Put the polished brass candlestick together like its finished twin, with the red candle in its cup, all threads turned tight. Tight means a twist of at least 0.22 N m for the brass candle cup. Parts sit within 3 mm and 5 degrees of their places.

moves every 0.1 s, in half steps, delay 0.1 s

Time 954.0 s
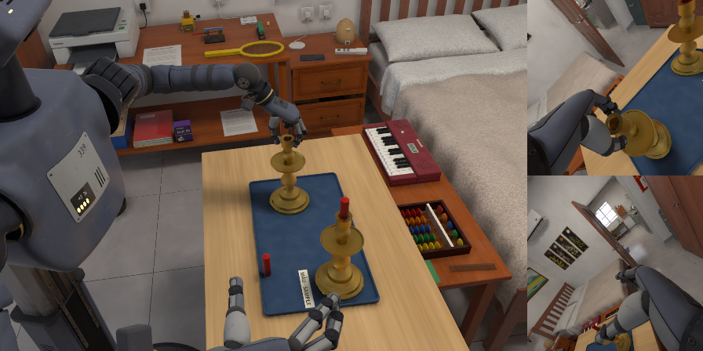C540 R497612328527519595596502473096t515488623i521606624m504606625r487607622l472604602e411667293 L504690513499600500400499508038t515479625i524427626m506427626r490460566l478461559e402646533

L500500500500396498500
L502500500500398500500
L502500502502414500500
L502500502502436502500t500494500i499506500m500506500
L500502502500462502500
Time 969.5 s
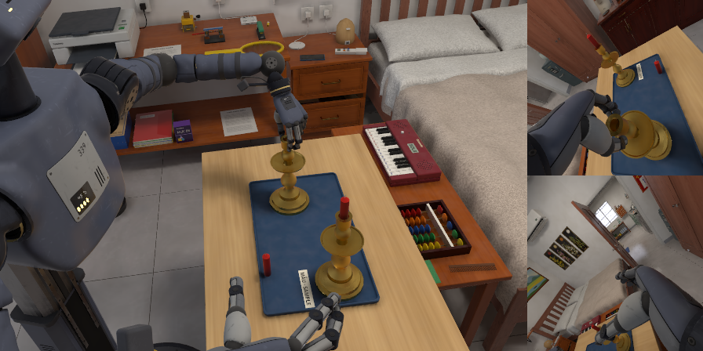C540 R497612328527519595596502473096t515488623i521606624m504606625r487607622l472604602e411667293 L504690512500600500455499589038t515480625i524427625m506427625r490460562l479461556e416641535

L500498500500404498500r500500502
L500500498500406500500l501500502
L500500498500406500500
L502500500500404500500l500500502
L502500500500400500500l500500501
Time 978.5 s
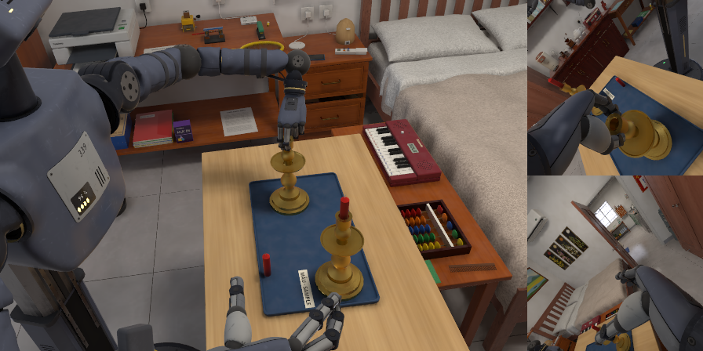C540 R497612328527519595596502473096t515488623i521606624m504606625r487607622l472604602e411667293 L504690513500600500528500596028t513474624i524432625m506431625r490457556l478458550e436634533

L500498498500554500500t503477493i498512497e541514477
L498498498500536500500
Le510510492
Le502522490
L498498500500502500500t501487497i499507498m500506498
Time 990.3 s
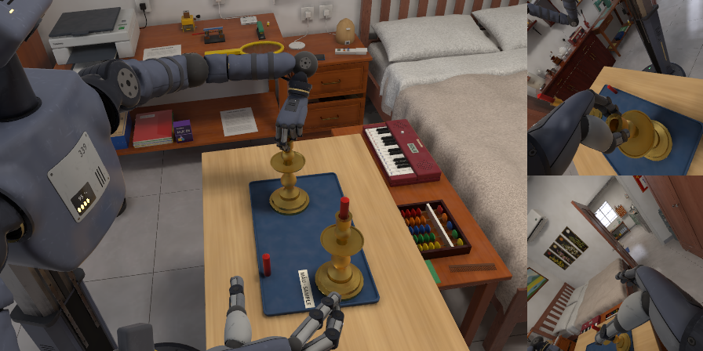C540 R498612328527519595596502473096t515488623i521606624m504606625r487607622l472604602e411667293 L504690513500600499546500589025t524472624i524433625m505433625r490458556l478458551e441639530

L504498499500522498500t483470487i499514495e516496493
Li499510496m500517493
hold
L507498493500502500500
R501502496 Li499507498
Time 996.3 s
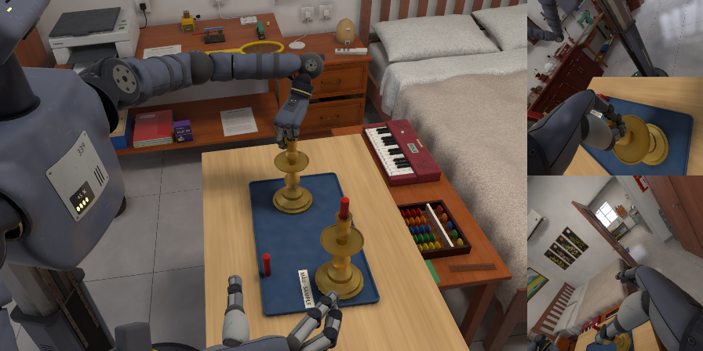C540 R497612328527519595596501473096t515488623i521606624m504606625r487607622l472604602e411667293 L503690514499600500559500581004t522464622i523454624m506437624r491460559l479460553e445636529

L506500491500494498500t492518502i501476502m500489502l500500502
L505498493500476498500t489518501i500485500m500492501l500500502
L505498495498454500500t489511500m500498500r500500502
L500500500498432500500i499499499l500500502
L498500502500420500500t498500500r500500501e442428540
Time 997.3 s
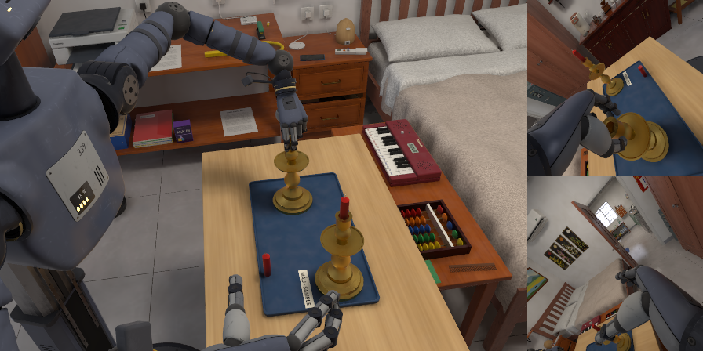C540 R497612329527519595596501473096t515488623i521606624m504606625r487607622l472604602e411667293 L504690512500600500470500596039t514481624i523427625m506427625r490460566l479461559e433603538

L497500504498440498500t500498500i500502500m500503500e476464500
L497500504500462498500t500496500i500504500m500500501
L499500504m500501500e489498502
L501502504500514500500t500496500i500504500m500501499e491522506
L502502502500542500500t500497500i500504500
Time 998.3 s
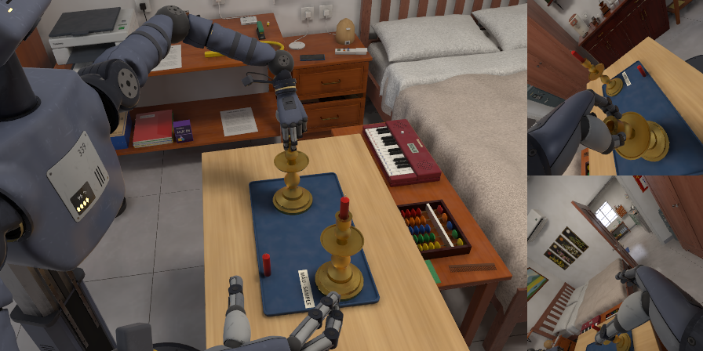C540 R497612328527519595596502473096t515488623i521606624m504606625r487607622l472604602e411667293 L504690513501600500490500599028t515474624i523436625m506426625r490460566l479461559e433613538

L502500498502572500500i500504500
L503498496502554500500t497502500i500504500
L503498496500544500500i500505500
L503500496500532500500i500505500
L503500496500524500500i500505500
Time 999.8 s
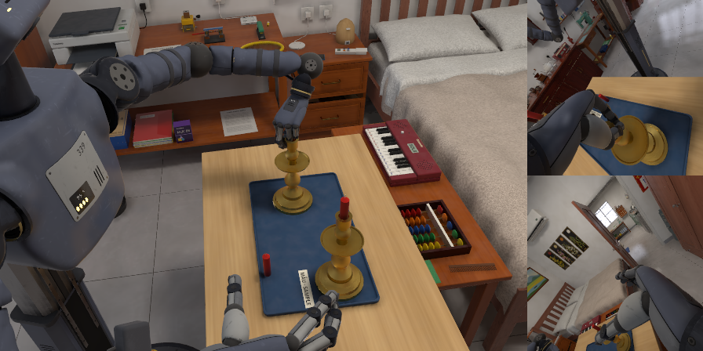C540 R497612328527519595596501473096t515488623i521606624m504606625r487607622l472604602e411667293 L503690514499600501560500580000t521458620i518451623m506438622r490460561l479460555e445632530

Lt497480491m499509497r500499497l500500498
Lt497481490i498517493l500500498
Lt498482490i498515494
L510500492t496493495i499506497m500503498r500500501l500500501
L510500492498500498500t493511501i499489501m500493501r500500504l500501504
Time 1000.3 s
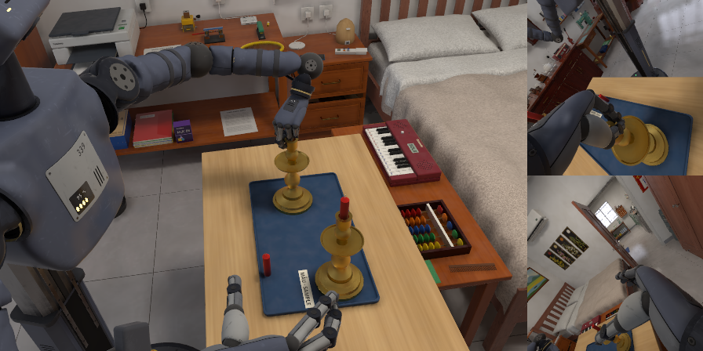C540 R497612328527519595596501473096t515488623i521606624m504606625r487607622l472604602e411667293 L503690514499600500560500580000t522458621i526450625m506440623r490459558l479459552e445632530

Lt493523503i498477502m500488503r500501504
L507500493500494498500t492525504i501479502m500487503l501502504
L507500493500476498500t490524503i499483500m500492501r500500502l501501503
L507500495500456500500t489515501i499493499m500497500r500500502
L502500500500432500500r500500502
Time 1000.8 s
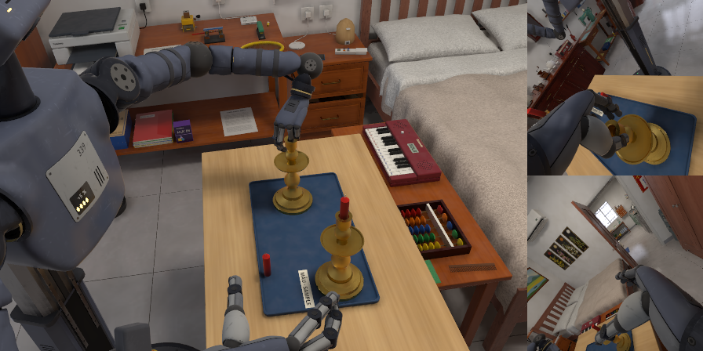C540 R497612328527519595596501473096t515488623i521606624m504606625r487607622l472604602e411667293 L504690513500600500554500584040t517482624i525428627m506427625r490460562l479461557e444631531

L498498500500416498500t500498500r500500502l500500501
L496496501500408498500t503494500r500500502
R498500502 L498496502498408500500t503493500i500501499l500500501
L500498500498408500500
R503502496 L502500498500410498500t501497501e478398498
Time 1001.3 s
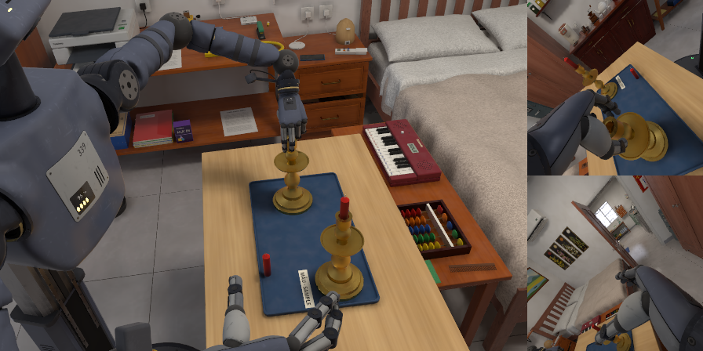C540 R497612328527519595596501473096t515488623i521606624m504606625r487607622l472604602e411667293 L504690513500600500484500599042t514483624i524426626m506426625r490460565l479461559e432611538

L502502500502424498500m500501500
L500500502500444498500t501497501i500504501m501500500e478468500
L498500502498466500500t500495500i500504500
L500500502498488500500t500495500i500505500m500501500
L499502504500518500500t500495500i500506500e499522504
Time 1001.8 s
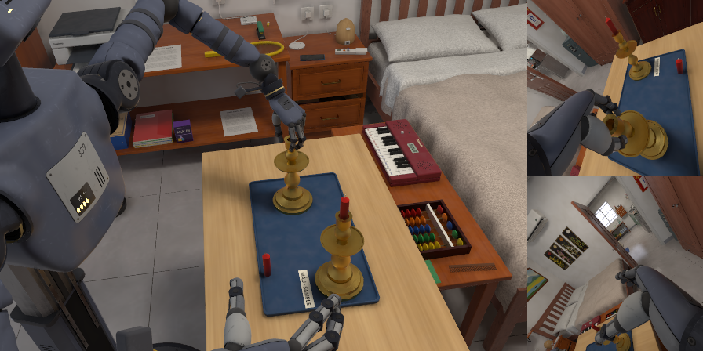C540 R497612328527518595596502473096t515488623i521606624m504606625r487607622l472604602e411667293 L504690512500600500431500572037t515478625i524429626m507424626r490460566l479461559e427595538

L500502500502548500500t500495500m499501500
L500500500502578500500t500495500i499500500
L500500500500598500500t500495500
L500500500498606500500t500498500
L502500500500602502500t500492498i500507499m500505499r500500499l500499499
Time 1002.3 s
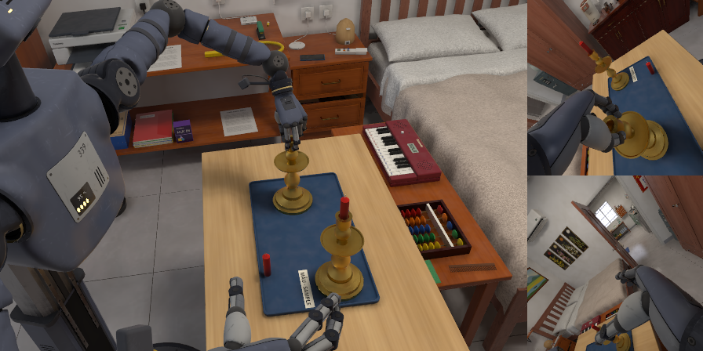C540 R497612328527519595596502473096t515488623i521606624m504606625r487607622l472604602e411667293 L504690513500600500475500597029t516472625i523432626m506424626r490460566l479461559e431608538

L502500498502586502500t500481493i499514497m500511497r500500498l500499498
L503500496500568500500t501470487i498518494m500516494r500500497l501500497
L503498494500554500500t500471487i498514495m500513495r500500497l501499497
L504496491500542500500t499473488i499509497m500512496r500500497
L504496489500530500500r500500497l500500498
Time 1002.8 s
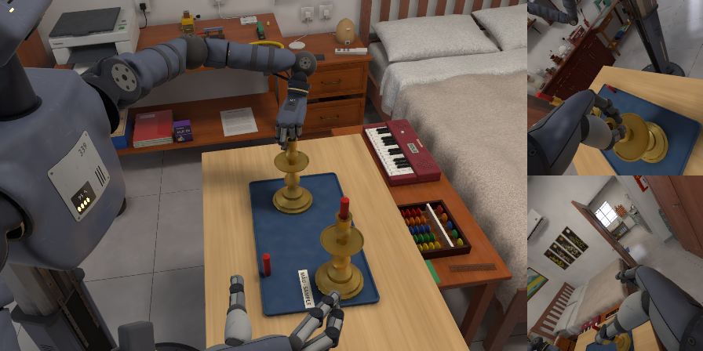C540 R497612329527519595596502473096t515488623i521606624m504606625r487607622l472604602e411667293 L503691514500600500545500589007t522461622i522447622m506432623r490460563l479461557e442627533

L506496489500522500500t497481491i499508497m499510497r500500497l500500498
Lt497480491i498510497m499509497l500500498
Lt497480490i498511496m499509497r500499497l500499498
Lt497479490m500510497l500499498
Lt497479489i498513495m500511496l500499498
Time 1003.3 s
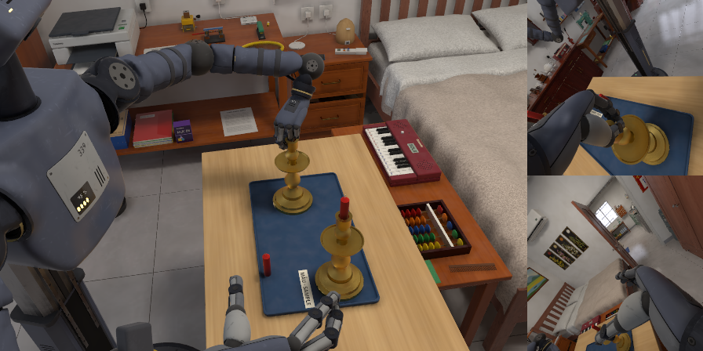C540 R497612328527519595596501473096t515488623i521606624m504606625r487607622l472604602e411667293 L503691514499600500560500580000t523455621i522446623m506437623r491460559l479460553e446630531

L502500498500500500500r499499499
L502500498t497478489r499499499l500499499
Li498514495
Lm499511496r500499499
Lt498478489
L508498491t496488494i500507496m499506497r500500501l501501501
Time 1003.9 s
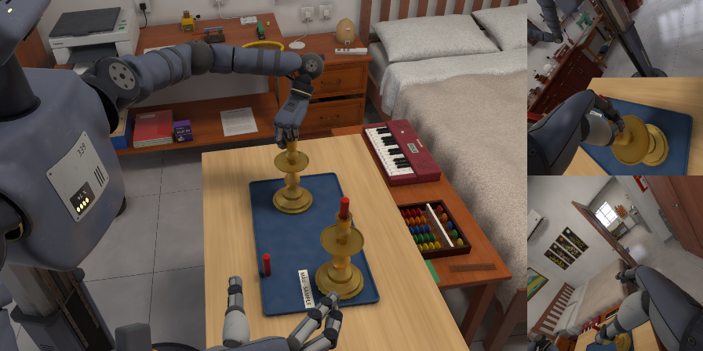C540 R497612328527519595596501473096t515488623i521606624m504606625r487607622l472604602e411667293 L503691514499600500560501580000t523455621i522446625m506438623r490458556l478458551e446630531

L510498490500500498500t493509501i502490500m500495500r500501506l501502503
L510498490t492527503i501483501m500486502r500501505l501503506
Lt491530503i502479502m500485502r500501508l500502506
Lt490531502i500484501
Lt489521499i500492500m500496500r500501503l500500503
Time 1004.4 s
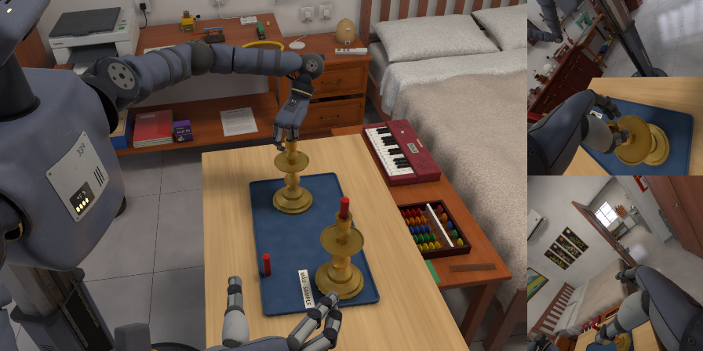C540 R497612328527519595596501473096t515488623i521606624m504606625r487607622l472604602e411667293 L503690513500600500560500580038t519479624i524428626m506425625r490460564l479461557e446630530

Lt494510499r500500501
Lt500497500
R497498504 L496500501t503492501
hold
hold
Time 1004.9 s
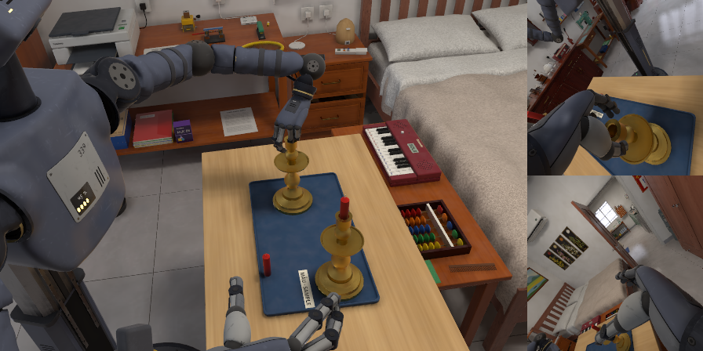C540 R497612328527519595596502473096t515488623i521606624m504606625r487607622l472604602e411667293 L504690513500600500560500580049t514486624i523423626m506423625r490460566l479461559e446630530

Lt501498500
R500500498 L502500498e500486502
Le506476503
hold
Le502480502
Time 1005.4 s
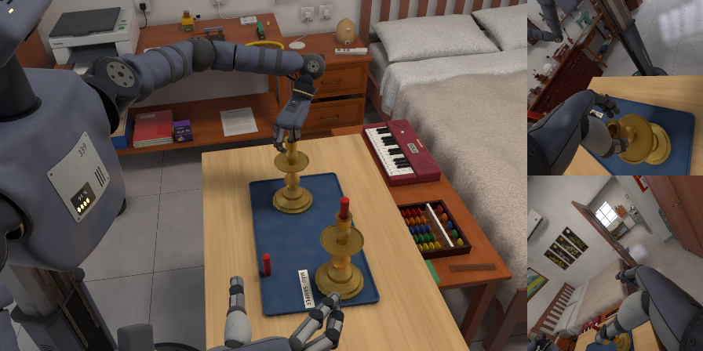C540 R497612328527519595596502473096t515488623i521606624m504606625r487607622l472604602e411667293 L504690513500600500560500580046t515484624i523423626m506423625r490460566l479461559e446628531

Le504476503
hold
Le504482501
L500500500500494500500t500502500i500497500m500497500
L500498500500472498500t500503500
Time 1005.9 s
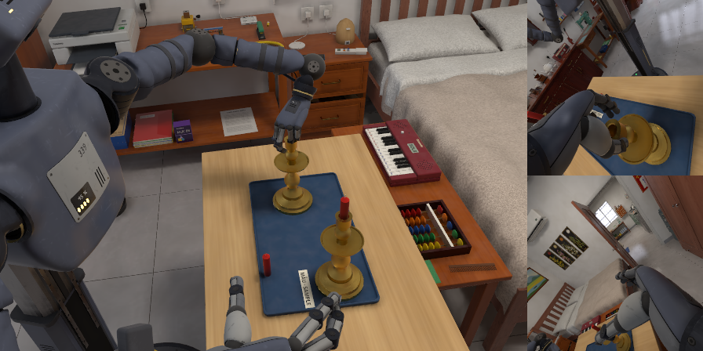C540 R497612328527519595596502473096t515488623i521606624m504606625r487607622l472604602e411667293 L504690513500600500560500580046t515484624i523423626m506423625r490460566l479461559e448623531

L498500502500446500500
L498500502500418500500t500501500
L498500500500400498500
L498498500500392498500
L500496500498388498500
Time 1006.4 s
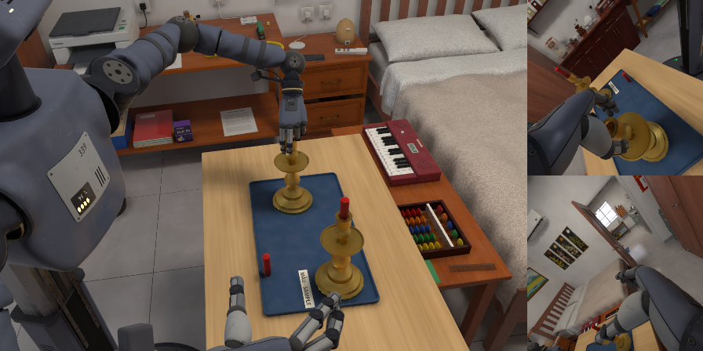C540 R497612328527519595596502473096t515488623i521606624m504606625r487607622l472604602e411667293 L504691513500600501498499600051t515486624i523420626m506420625r490460566l479461559e437616537

L500498500498388498500e426444517
L500500500500396498500
L500498498498420498500
L498500500498446500500
L500500500500458500500
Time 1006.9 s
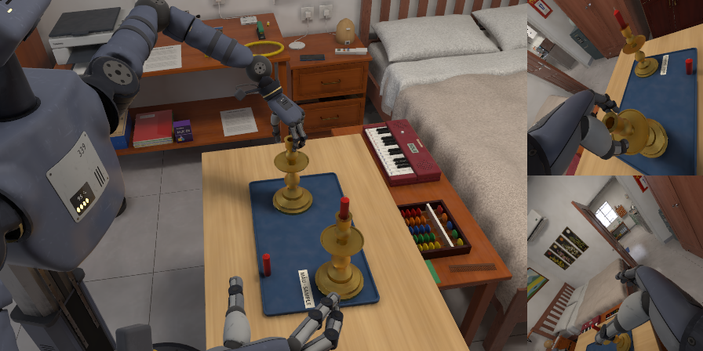C540 R497612328527518595596501473096t515488623i521606624m504606625r487607622l472604602e411667293 L504690513500600500425500566051t515486624i523420626m506420625r490460566l479461559e420602540

L502500500502460500500
L500500500500460500500m500501500
L498498500500462498500
L498500498500466500500
L498500498498468500500m500502500
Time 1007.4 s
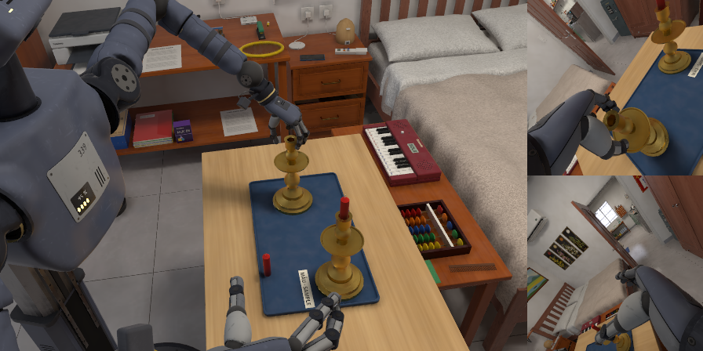C540 R497612328527519595596502473096t515488623i521606624m504606625r487607622l472604602e411667293 L504690513500600501405500531052t515486624i523420626m506419625r490460566l479461559e420595539

L500500500498468500500
L500500502500468500500m500503500
L500500502500468500500
L500498502500468500500
L500500500500454500500
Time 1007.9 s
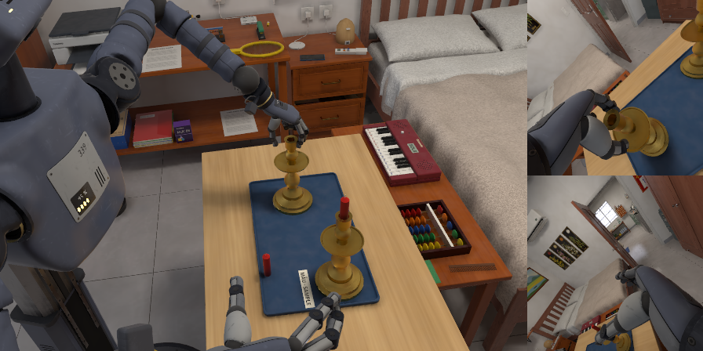C540 R497612328527519595596502473096t515488623i521606624m504606625r487607622l472604602e411667293 L504690513500600500400500503052t515486624i523420626m506419626r490460566l479461559e419596539

L500500500502428500500m500504499
L500500500502414500500i500501500
L500498500500422498500
L500500500500440498500
L498500500500468500500m500499500
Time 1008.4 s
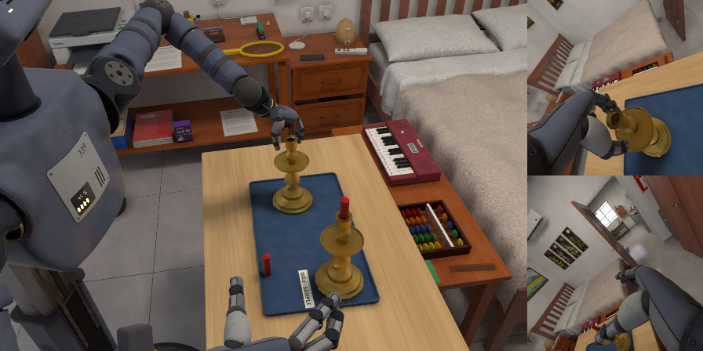C540 R497612328527519595596502473096t515488623i521606624m504606625r487607622l472604602e411667293 L504690513501600500418501443050t515486624i524420626m506423625r490460566l479461559e423604540

Lm500498500
hold
L500500500
hold
hold
hold
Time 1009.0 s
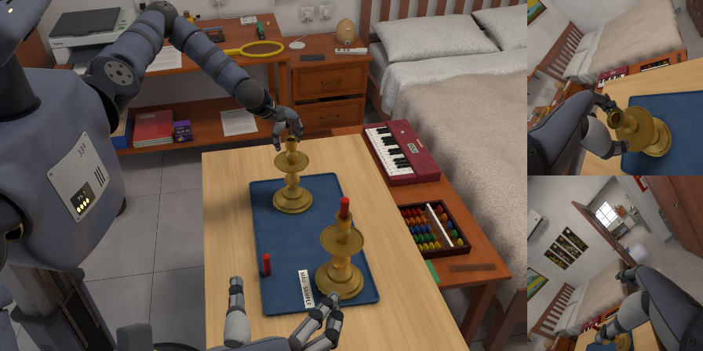C540 R497612328527519595596502473096t515488623i521606624m504606625r487607622l472604602e411667293 L504690513500600500423500437051t515486624i524420626m506421625r490460566l479461559e425606539

L500500500
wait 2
L506500501t500499500i500501499
L512500500t500496500i500504499m500503500
L512500500t500492500i500504500
L510498502500504500500t500497500
L506498501500512500500t500495500i500502500m500502500
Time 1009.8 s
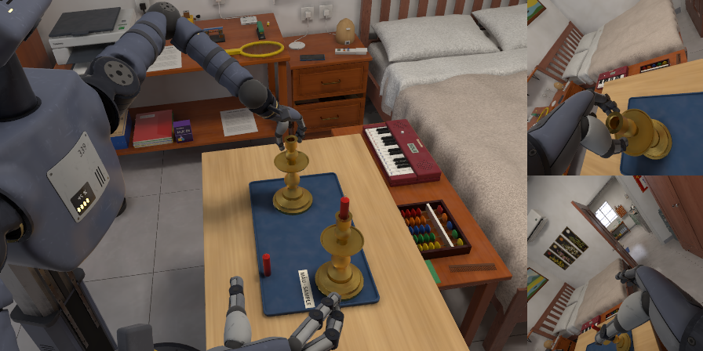C540 R497612328527519595596502473096t515488623i521606624m504606625r487607622l472604602e411667293 L506691513500600500422500437043t515481624i524424625m506423625r490460566l479461559e427607539

L502500500500520500500t501485497i499508499m500508499r500500498l500499498
L498500500500520500500t500497500i500502500m500501500r500499500l501500500
L498500500500514500500t501489498i500506499m500505499r500500498l500500499
L502500502500508500500t499506501i501497501m500498501r500500501l500500501
L502500502t499506501l500500501
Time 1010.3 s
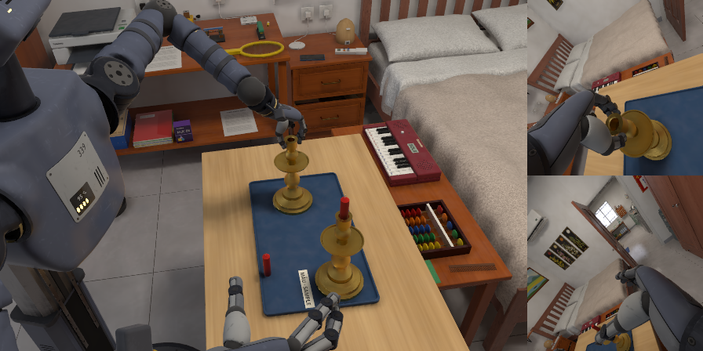C540 R497612328527518595596501473096t515488623i521606624m504606625r487607622l472604602e411667293 L507690513500600500414500449031t516475624i524429625m506428624r490460565l479461559e425605540

Lt499508501i500497501
R500500500 Lt500503500
Lt500494500i500505500m500504500
Li500506500m500505500
Li500506500m500505500
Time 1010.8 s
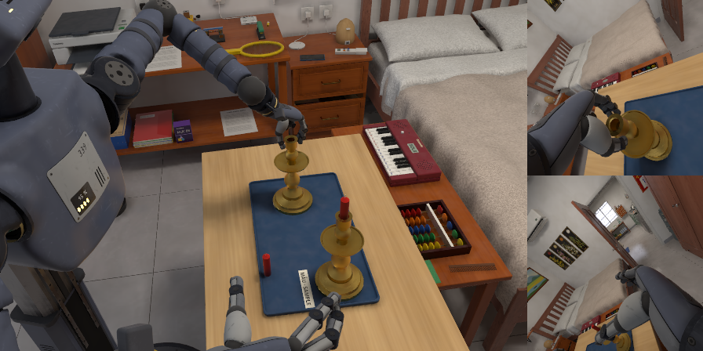C540 R497612328527519595596502473096t515488623i521606624m504606625r487607622l472604602e411667293 L507690513500600500414500449036t515479625i524429626m506428625r490460566l479461560e424605540

Lt500499500i500506500m500505500
Lt500493498i499504499m500503499
Lt502480494i499510497m499508497r500500498l500500498
Lt503467488i498515495m499513494r500500497l501500497
Lt504465487i498516495m499515494
Li497517494m500515494r500500497l501499497
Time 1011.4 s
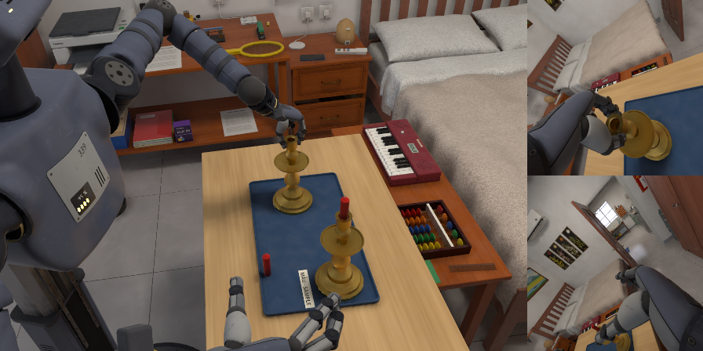C540 R497612328527519595596502473096t515488623i521606624m504606625r487607622l472604602e411667293 L507690513500600500414500449027t515475624i524433625m506432625r490460564l479461557e424605540

Lr500500497
Ll500500498
Lr500500497l500500498
hold
Lr500499497l500499498
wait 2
Lt503467487r499499498l500499498
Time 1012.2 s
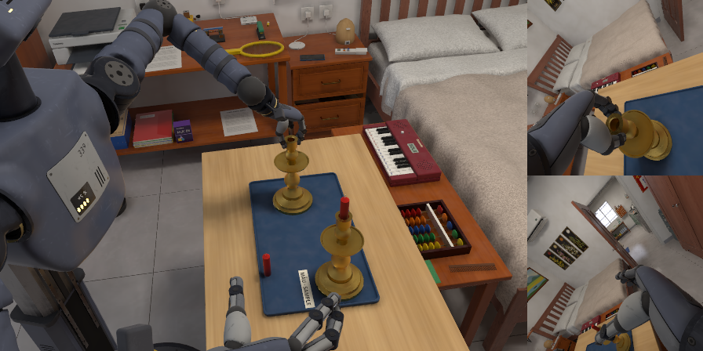C540 R497612328527519595596502473096t515488623i521606624m504606625r487607622l472604602e411667293 L507690513500600500414500449027t515475624i524433625m506432625r490459558l479459553e425605540

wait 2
L500498500500508500500r500498499
L500498500500516500500
L500498500500518500500
L500498500500518500500
L500498500500520500500
